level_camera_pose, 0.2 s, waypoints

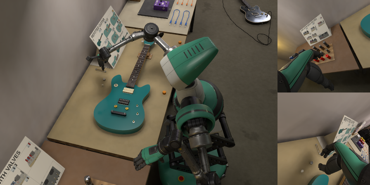R -282 1261 1401, -1 100 1, -33 -1 95, 26, tips 15 26 124, 24 67 125, 7 67 125, -10 40 66, -21 39 59. L 17 1142 625, 0 100 0, 100 0 6, 96, tips 15 12 123, 21 -106 124, 4 -106 125, -13 -107 122, -28 -104 102. Base. Camera 1400, -2 74 68, 100 3 0
R429815600499600501467499595026t500500500i500500500m500500500r500500500l500500500 L504786406500600500600500506096t500500500i500500500m500500500r500500500l500500500 B500500500

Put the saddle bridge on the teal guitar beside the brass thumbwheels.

R425816613500600502505498600026i500500501
